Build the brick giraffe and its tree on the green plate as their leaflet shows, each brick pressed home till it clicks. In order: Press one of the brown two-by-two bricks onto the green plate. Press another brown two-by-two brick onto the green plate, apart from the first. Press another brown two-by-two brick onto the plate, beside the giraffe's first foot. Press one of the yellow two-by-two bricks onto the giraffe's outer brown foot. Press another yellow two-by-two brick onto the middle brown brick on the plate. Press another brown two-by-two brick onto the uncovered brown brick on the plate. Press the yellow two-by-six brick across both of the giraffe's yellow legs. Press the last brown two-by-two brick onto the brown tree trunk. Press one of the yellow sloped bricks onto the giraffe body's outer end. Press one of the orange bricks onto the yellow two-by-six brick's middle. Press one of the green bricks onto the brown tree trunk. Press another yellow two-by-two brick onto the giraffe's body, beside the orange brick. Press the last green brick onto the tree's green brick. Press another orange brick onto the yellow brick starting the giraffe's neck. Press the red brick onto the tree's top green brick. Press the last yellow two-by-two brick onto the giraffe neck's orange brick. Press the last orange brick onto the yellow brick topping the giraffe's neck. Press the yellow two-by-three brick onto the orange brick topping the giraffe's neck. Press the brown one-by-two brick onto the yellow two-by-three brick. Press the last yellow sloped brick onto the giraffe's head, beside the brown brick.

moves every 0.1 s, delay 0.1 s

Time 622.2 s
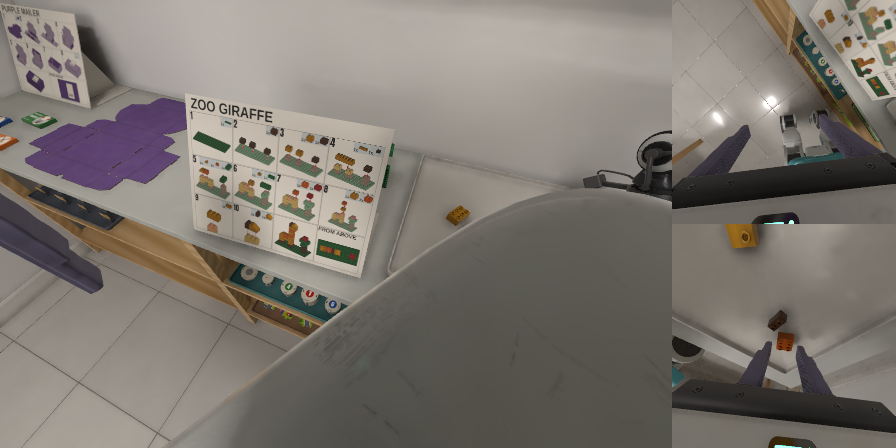C552 R632616297509588454598500520045e629522262 L432554265500600500580500560128e388503207 E463552

R500509500
R500506500
R500503500
hold
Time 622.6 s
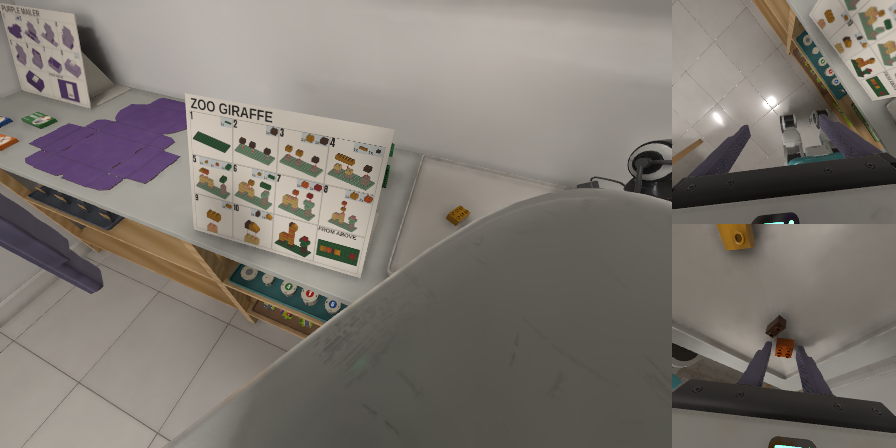C552 R632620297509588454598500520045e629523263 L432554265500600500580500560128e388503207 E463552

hold
R500500500500500500475
hold
hold
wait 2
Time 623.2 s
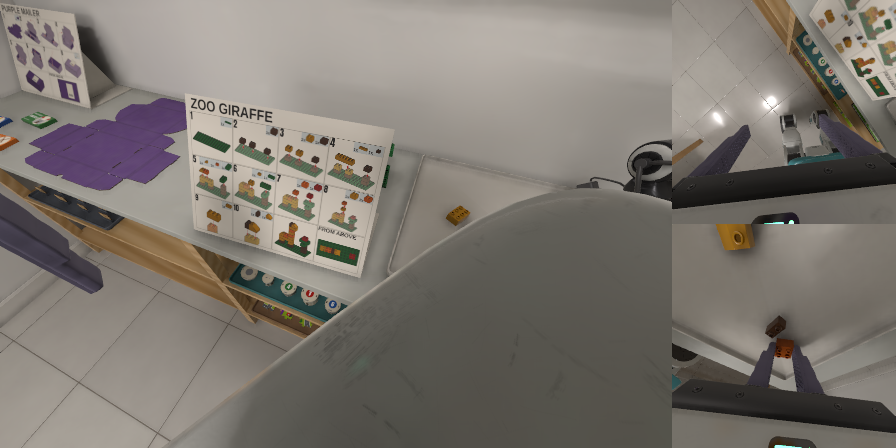C551 R632620297509588454598500520031e629523263 L432554265500600500580500560128e388503207 E463552

hold
R499496500
R498490501
R491483504500503500500e500500496
R481476510500508500500
